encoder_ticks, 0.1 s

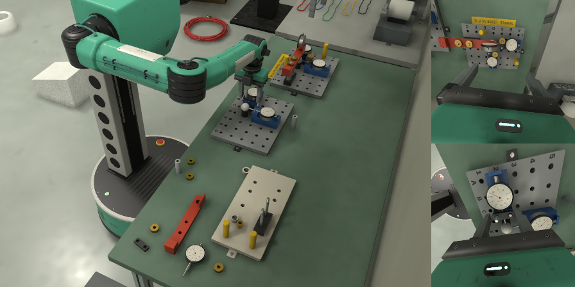R joints 94 4 -102 96 -87 78 -4, 484 106 76, 0 0 -100, 99 10 0, 56. L joints 104 71 -87 93 96 -106 23, 551 502 272, 0 0 -100, 0 100 0, 110. Torso joints 599. Base. Camera 1019 -975 1028, -38 60 -71, 85 53 0
3119,2093,885,3143,1052,2932,1999,56,3233,2857,1064,3112,3136,837,2314,110,599,0,0,2048

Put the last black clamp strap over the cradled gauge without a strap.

3126,2093,892,3145,1060,2939,1999,56,3233,2857,1064,3112,3136,837,2315,110,599,0,0,2048
